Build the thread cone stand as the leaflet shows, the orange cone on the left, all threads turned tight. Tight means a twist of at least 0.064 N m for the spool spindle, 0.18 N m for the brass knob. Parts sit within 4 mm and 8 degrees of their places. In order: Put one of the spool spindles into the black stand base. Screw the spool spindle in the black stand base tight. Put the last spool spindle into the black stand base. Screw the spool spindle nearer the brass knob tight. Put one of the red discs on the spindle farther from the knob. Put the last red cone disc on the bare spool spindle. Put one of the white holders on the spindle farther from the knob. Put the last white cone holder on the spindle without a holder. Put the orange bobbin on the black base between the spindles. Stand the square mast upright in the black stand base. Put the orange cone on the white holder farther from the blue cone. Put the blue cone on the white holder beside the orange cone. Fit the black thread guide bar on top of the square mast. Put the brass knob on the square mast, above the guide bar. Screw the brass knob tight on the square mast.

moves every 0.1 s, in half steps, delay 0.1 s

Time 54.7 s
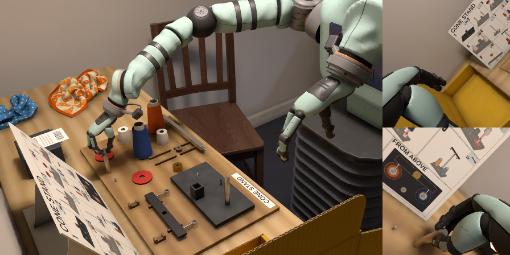C533 R429662480500600500408500460006t513529604i520547605m505548605e503593537 L541595384500600500589500547080t513510603i518411604m503410605e629573368

Rt501507498
hold
hold
R504494502
R504490502
R503486501
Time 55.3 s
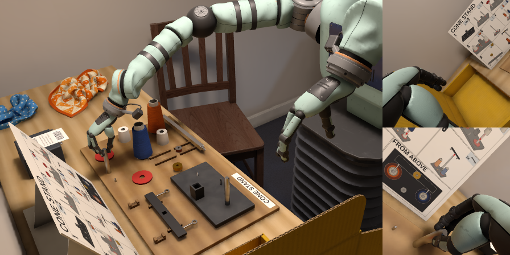C533 R429662480500600500408500460006t513528604i520547606m506547605e502593537 L541595384500600500589500547080t513510603i518411604m503410605e629573368

R503482501
R504476502
R505472501500498500500e502482499
R516470500500488500500
R530468497501474502500
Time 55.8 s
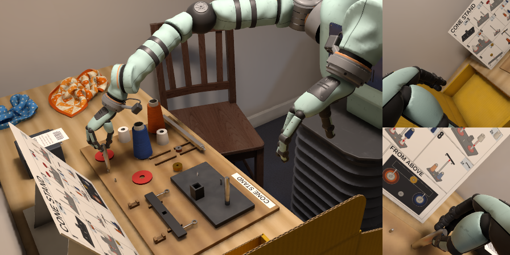C533 R430658480500600500409500459006t513528604i520547606m506547605e502590538 L541595384500600500589500547080t513510603i518411604m503410605e629573368

R552476491500460500500
R570486485499448498500t501509497i499495498m499496498
R577492486500442500500t502510497i499494498
R579492485500440500500t502511496m499495497
R579492485499440498500
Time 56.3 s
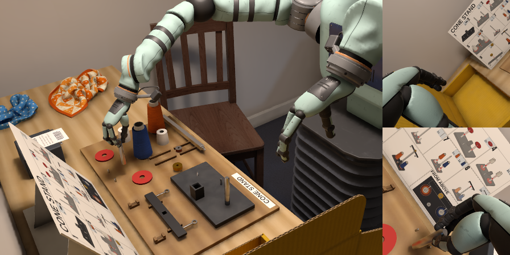C533 R442653477500600501428500431006t513529604i520546606m505547605e502586550 L541595384500600500589500547080t513510603i518411604m503410605e629573368

R579492485499440498500
R578492483499440498500t501510497m500496498
R580492482499440498500e500518507
R578492483499440498500
R578492483499440498500
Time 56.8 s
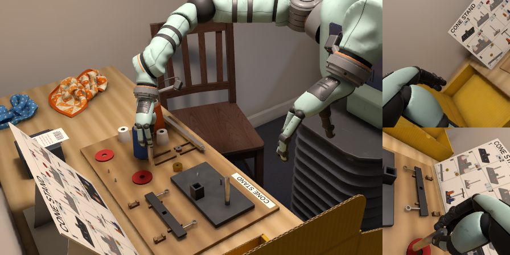C533 R465651472499600500482500402005t513529604i521547606m505547605e503589557 L541595384500600500589500546080t513510603i518411604m503410605e629573368

R578492483499440498500
R579492485499442498500
R578492483502442499500
R572496484502446499500
R551506489499458498500e499512473
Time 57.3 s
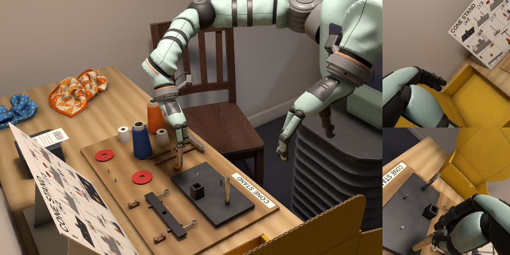C533 R486650467499600500536500407005t513529604i521547606m505547605e503594555 L541595384500600500589500547080t513510603i518411604m503410605e629573368

R529516495499472498500i498493497
R513510499500486500500
R504502502500496500500
hold
hold
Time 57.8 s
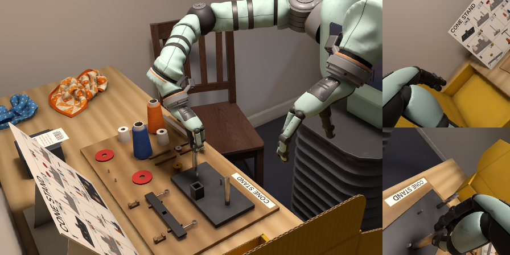C533 R493652466499600500557500418005t513529604i521546605m505547605e502596551 L541595384500600500589500546080t513510603i518411604m503410605e629573368

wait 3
R501498502
hold
hold
R501496502
hold
R505498504
R511500507
R513502506
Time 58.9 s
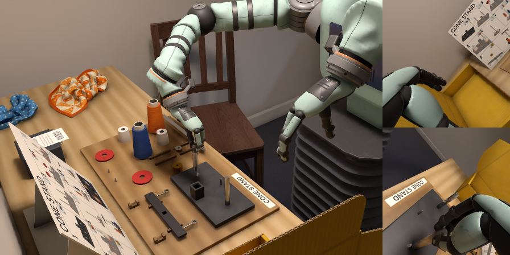C533 R493653466500600500557500418005t513529604i521546605m505547605e502596551 L541595384500600500589500547080t513510603i518411604m503410605e629573368

R507506505
R502510503
R501514502
R501510502
hold
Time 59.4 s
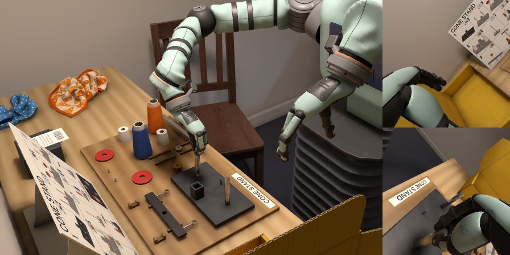C533 R495656467500600500557500418005t513529604i521546605m505547605e503598552 L541595384500600500589500547080t513510603i518411604m503410605e629573368

R503498501
hold
hold
R498504501
R495508503
hold
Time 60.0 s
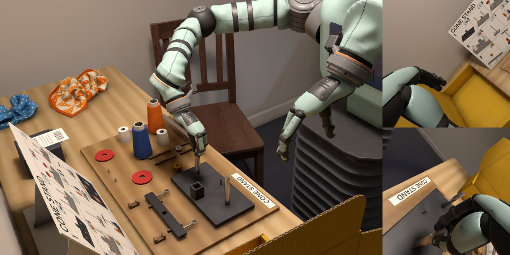C533 R494657466500600500557500418005t513529604i521546605m505547605e503599552 L541595384500600500589500547080t513510603i518411604m503410605e629573368

R501500502
hold
Rm500497499
R501498502500508500500t501512496i498493497
R501498502500546500500t501513495i498492497m500496498
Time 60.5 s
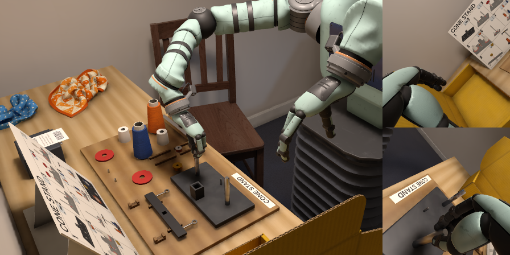C533 R494658467500600499557500418005t513529604i521546605m505546604e503599552 L541595384500600500589500547080t513510603i518411604m503410605e629573368

R499500503503584501500
R499500503500592500500e502436524
R501500502498586501500t502512496i497492497m500495498
R504500502499580498500
R504500502499580498500e499512503
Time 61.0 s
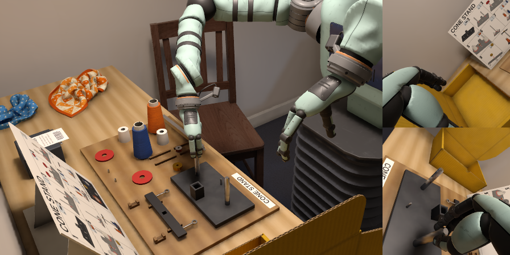C533 R494658467499600501501501400004t512530604i521546605m505547605e503587557 L542595384500600500589500547080t513510603i518411604m503410605e629573368

R501500502500586500500
R501500502500596500500
R501500502500604500500
R501500502500608500500
R501500502501608502500
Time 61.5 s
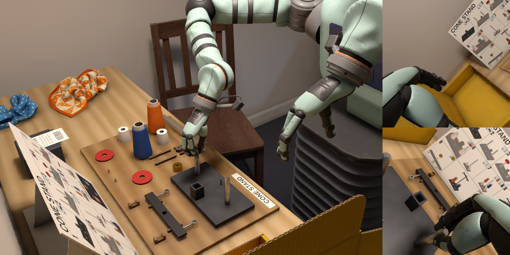C533 R494658467501600500420500440005t511530604i520546605m505547605e502590552 L541595384500600500589500547080t513510603i518411604m503410605e628573368

R501500502503608501500
R502500503502606499500t504513496e515468393
R504500502502588499500e522450402
R507502500503566498500e544408392
R506502503503556498500e571380379
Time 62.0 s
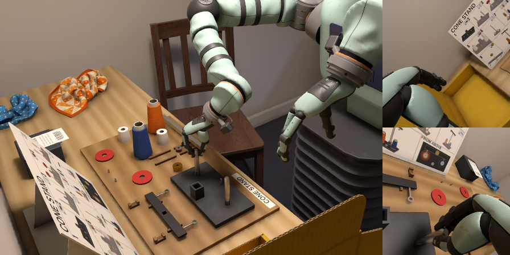C533 R494658466500600499405500531005t512529604i520546605m505547605e505583527 L541595384500600500589500547080t513510603i518411604m503410605e628573368

R502500503503554501500t503510497i498492497e581410387 Le497502499
R499498503501538502500t501505499i499496499m500497499e554460430
Rt499500500i499500500m500501500
Rt500499500i500501500m500502500
R499498503499498498500t500499500i500502500m500503500
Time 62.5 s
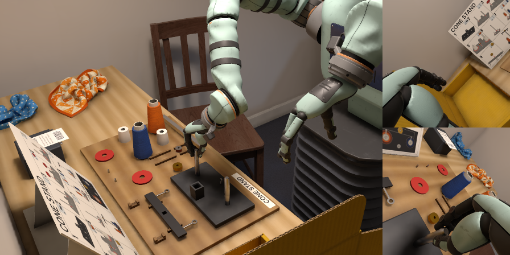C533 R494658466499600500423499564006t512529604i520547606m505548605e519563506 L542595384500600500589500547080t513510603i518411604m503410605e628573368

R501498502500470500500t500499500i500503500m500503500
R504498502500428500500t501499499i500503500m500503500
R504498502500406500500
R502498503500400500500
R502498503500400500500i500503500m500501500
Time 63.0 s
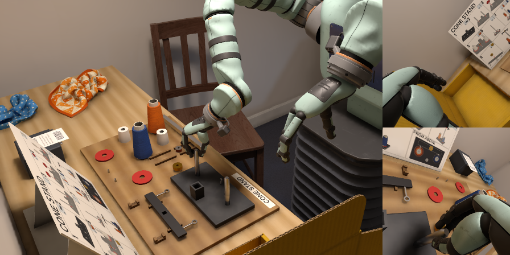C533 R494658466500600500403500525012t512526604i520550606m505552605e515561514 L541595384500600500589500547080t513510603i518411604m503410605e628573368

R502498503500400500500t500500501
R501496502500398500500e474512588
R501496502499398498500
R501498502499400498500t501500500e492504555
R499498503498400501500
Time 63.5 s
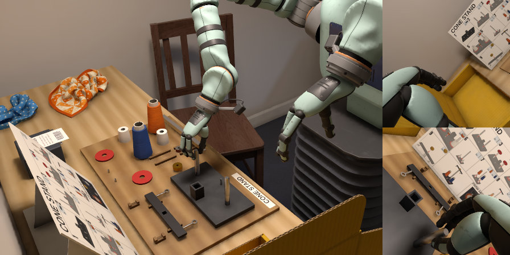C533 R494658466500600501424500435014t512526604i520553606m505553605e508564537 L541595384500600500589500546080t513510603i518411604m503410605e629573368

R501496502498398501500
R500494500497398499500e523464439
R499494498497400499500e516486436
R500494500500400500500i500499500e495526464
R503496501500400500500e480554489
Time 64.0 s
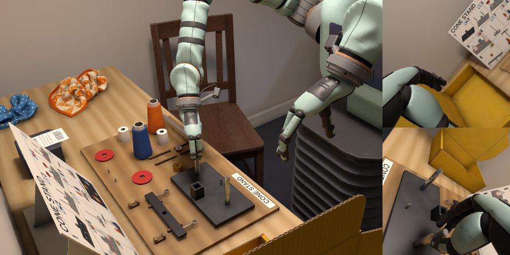C533 R494658466499600499510499401015t513526604i520553606m505553605e511558531 L541595384500600500589500547080t513510603i518411604m503410605e628573368

R502498503500400500500e476570491 Le496500500
R500498504500400500500t499501500e479578484
R500500504503402501500i500498500m500499500
R502498503503402501500t500505500i500494500m500495500
R504496500500402500500i500494500
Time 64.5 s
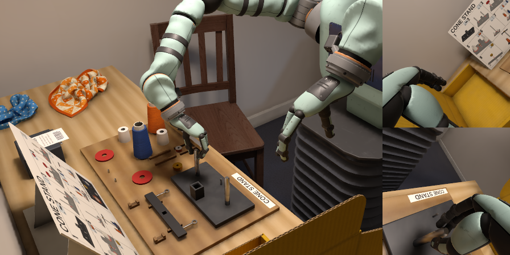C533 R493658467499600500587500451014t513526604i520552606m505553605e507574526 L541595384500600500589500547080t513510603i518411604m503410605e629573368

R504496500500432500500t500505500i500493499m500495500e512538449
R503496501500472500500t500501500i500497499m500499500
Rt500506498i499495498m500498499
Rt500511496i498493497m500496497
R504498502500502500500t501514495i498492497m500494497
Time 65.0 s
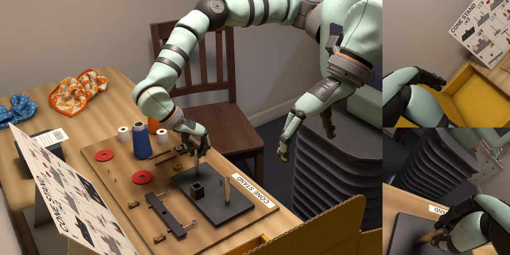C533 R494658466500600499600500500007t513529605i521548606m505549606e509581516 L541595384500600500589500547080t513510603i518411604m503410605e629573368

R504498502500530500500
R502496503500572500500i498492497
R502496503500594500500m499495498
R502496503500600500500
R502496503499600498500e495464563
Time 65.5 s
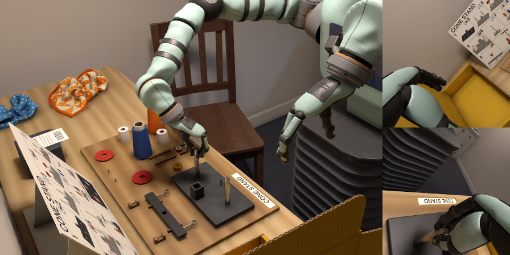C533 R493658466499600500594501465005t512530604i521547605m506548605e506577527 L541595384500600500589500546080t513510603i518411604m503410605e629573368

R503496501499600498500
R503498501500600500500m500494497
R503496501498600501500t504513496
R503496501498600501500
R502498499500600500500
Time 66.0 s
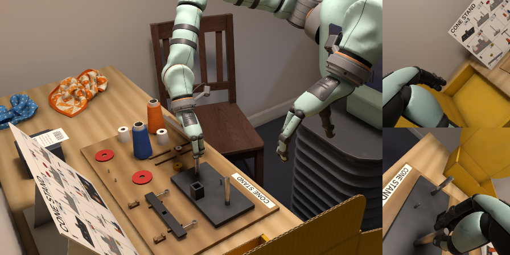C533 R494658467500600500515500401004t511530604i521546605m505547605e507564539 L541595384500600500589500547080t513510603i518411604m503410605e628573368

R502498499500600500500
R500496500500602500500e532464431
R500496500500600500500e522486441
R500498500501600502500e506512458
R500498500500600500500t504515495m500496498e493530472
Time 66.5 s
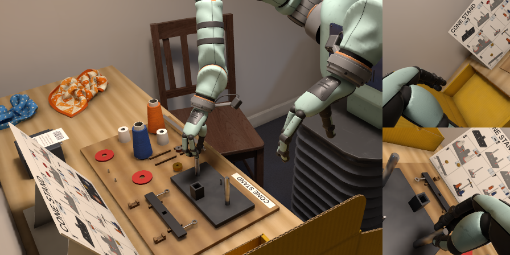C533 R494658467500600499428499431005t512529605i521546605m505547605e515554526 L541595384500600500589500547080t513510603i518411604m503410605e628573368

R501498502502600499500e489542472
R501498502502600499500e501534453
R501498502500600500500
R501498502500600500500
R500498500500598500500t503513496i498494498
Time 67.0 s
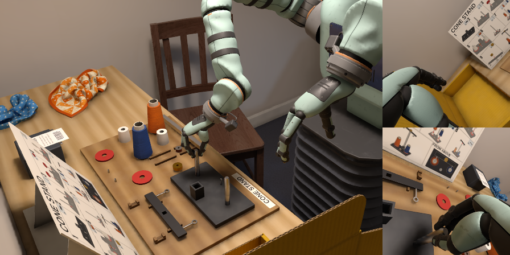C533 R494658467500600500402500520005t513529605i521546605m506547605e516560514 L541595384500600500589500547080t513510603i518411604m503410605e628573368

R500498500500568500500t501506498i499497499m500498499
Rt500499500i500501500m500500499
Rm500501500
R501498502t501498500i500502500m500502500
R501498502500468500500t501498500i500502500m500503500
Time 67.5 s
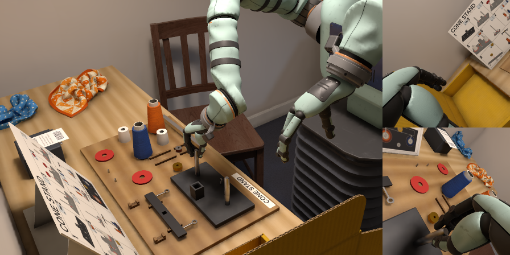C533 R494658467500600500423500564007t512528605i521547605m506548604e520563505 L541595384500600500589500546080t513510603i518411604m503410605e628573368

R501498502500428500500t501497500i500504500m500504500
R501498502498406501500i500503500
R502498503498400501500t500499500i500504500m500501500e457508582
R502498503499400498500i499502500m500500501e448526606
R500498504499400498500t500501500m500500501
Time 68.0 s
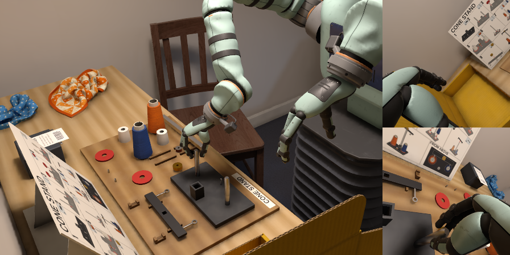C533 R494658466500600500401500514014t513525605i521551605m506552605e514561518 L541595384500600500589500546080t513510603i518411604m503410605e628573368

R499496503498400501500
R501496502498400501500e485510578
R502498503500400500500
R501498502499400498500
R498498501497400499500
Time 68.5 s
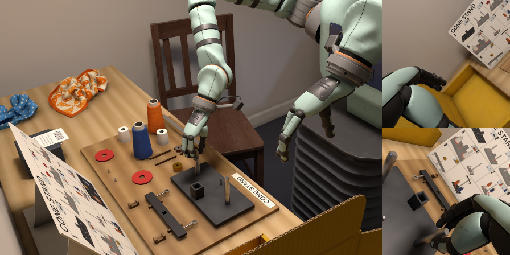C533 R494658467499600501438500421014t513526605i520552605m506552605e507565540 L541595384500600500589500547080t513510603i518411604m503410605e629573368

R497496499497400499500e527456430
R497492499498400501500
R501494502500400500500e498522460
R504496502500400500500e480552486
R501498506502400499500e476570491 Le497502499
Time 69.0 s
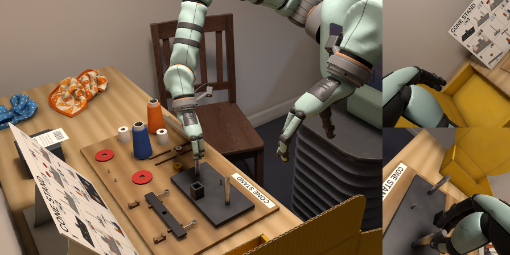C533 R494658466499600499520499402015t513525605i520552605m506552605e510560530 L541595384500600500589500547080t513510603i518411604m503410605e628573368

R500498504502400499500t499501499e478582485
R500500504500402500500t499503500i500499500m500498500e487578466
R500498504501402502500t500506500i500495500m500494500
R503498501501404502500t500505500
R504496500502432499500t500506500i500494500m499499500
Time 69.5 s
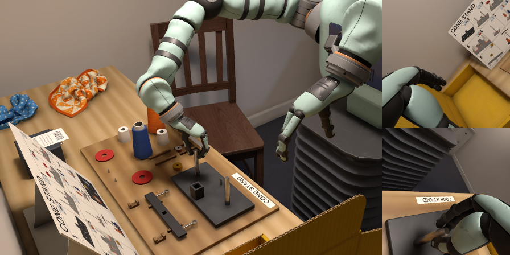C533 R493658467499600499595500469011t513527605i520551606m506551606e507577523 L541595384500600500589500547080t513510603i518411604m503410605e628573368

R504496502502472499500t500502499i499498499m499498499
Rt500508497i499497498m499496498
Rt501512496i498495498m500494498
Rt501511496m500495498
R504496502
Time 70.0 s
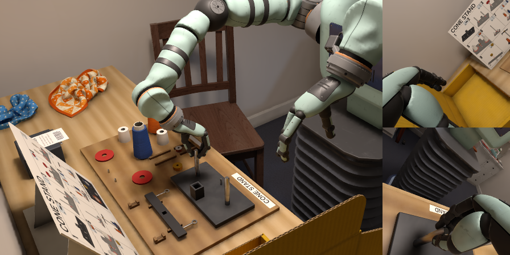C533 R493658467500600500600500499006t513530605i520549605m505548605e509581515 L541595384500600500589500547080t513510603i518411604m503410605e628573368

R504496502500512500500
R502498503500550500500
R503498505500584500500t501511497
R503496505498598501500
R502496503498602501500t501513496i499494498m500496498
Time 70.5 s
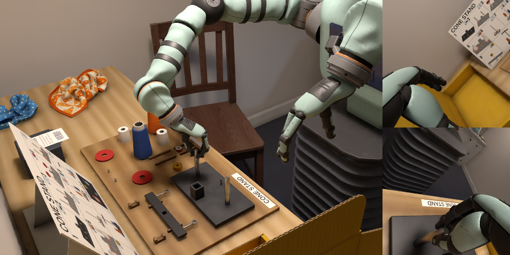C533 R493658466500600500597500474005t513530604i520549606m505547605e507578523 L541595384500600500589500546080t513510603i518411604m503410605e629573368

R504496502499602498500t502514495m500495497e500458560
R504498502499600498500t502514495
R503498501500602500500
R503496501500602500500t503514495
R503496501499600498500
